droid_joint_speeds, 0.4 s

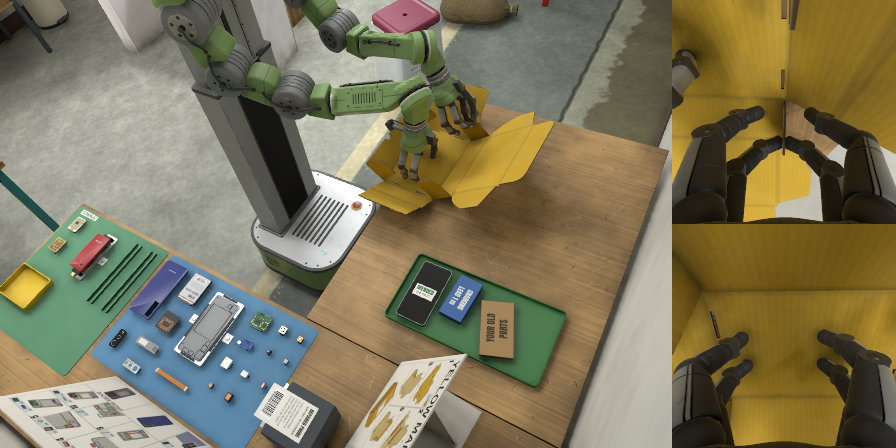R joints -19 12 39 47 41 -121 -29, 548 -34 17, 1 0 -100, 1 100 0, 75, tips 18 -46 147, 18 45 146, -18 47 146, -18 -46 147. L joints -11 -5 44 68 22 -92 -53, 620 116 67, 51 -1 -86, 2 100 0, 43, tips 18 29 147, 18 -29 147, -18 -7 143, -18 7 143. Torso joints 765. Base. Camera 1039 -877 1128, -43 41 -80, 83 53 -17

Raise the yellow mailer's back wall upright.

[0.00, 0.00, 0.00, 0.00, 0.00, 0.00, 0.00, 0.27, 0.000, 0.000, 0.000, 0.000, 0.005, 0.000, 0.000, 0.000, 0.000, 0.000, 0.000, 0.000, 0.02, 0.14, 0.19, -0.34, 0.44, -0.75, 0.32, 0.66, 0.000, 0.000, 0.000, 0.000, 0.000, 0.000, 0.000, 0.000, 0.000, 0.000, 0.000, 0.000, 0.000, 0.000, 0.000, 0.000]
